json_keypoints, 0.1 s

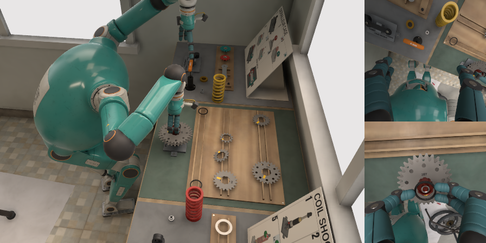R 323 -351 93, -1 -3 -100, -33 -94 3, 35, tips 0 -27 130, 12 24 131, -12 25 131. L 438 -53 251, 0 0 -100, 0 -100 0, 126, tips 0 75 145, 12 -74 147, -12 -74 147. Base. Camera 162 -1197 958, 16 70 -70, 98 -22 0
{"right": {"points": [324.9, -348.0, 212.6, 332.4, -325.6, 91.8, 314.1, -377.2, 93.6], "thumb": [0.0, -27.2, 129.6], "index": [11.5, 24.3, 130.9], "middle": [-11.5, 24.9, 130.9]}, "left": {"points": [437.2, -53.1, 370.6, 437.6, -126.3, 250.7, 437.5, 19.8, 250.5], "thumb": [0.0, 75.1, 145.4], "index": [11.5, -74.1, 146.5], "middle": [-11.5, -74.1, 146.5]}, "base": [0.0, 0.0, 0.000]}

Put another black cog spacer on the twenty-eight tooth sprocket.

{"right": {"points": [325.7, -349.1, 210.6, 331.0, -332.6, 90.2, 317.5, -370.5, 91.1], "thumb": [0.0, -21.3, 127.3], "index": [11.5, 19.6, 129.4], "middle": [-11.5, 20.1, 129.3]}}
